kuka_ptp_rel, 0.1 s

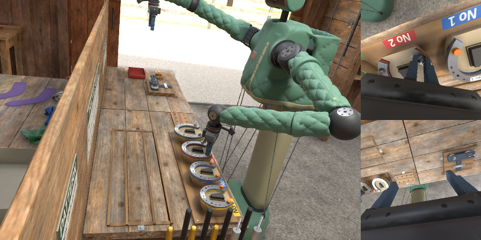R joints 111 51 -95 103 -75 98 -127, 755 -268 1370, 0 0 -100, 0 -100 0, 110. L joints 38 81 -64 128 -113 74 16, 507 433 935, 0 0 -100, 54 84 0, 14. Torso joints 828. Base. Camera 977 1530 1664, -24 -86 -44, -97 19 15

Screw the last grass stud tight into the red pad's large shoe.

L: PTP_REL {A1 1.73, A2 0.12, A3 -1.87, A4 0.02, A5 0.20, A6 -0.24, A7 -11.80}
L: GRIP(9.7)
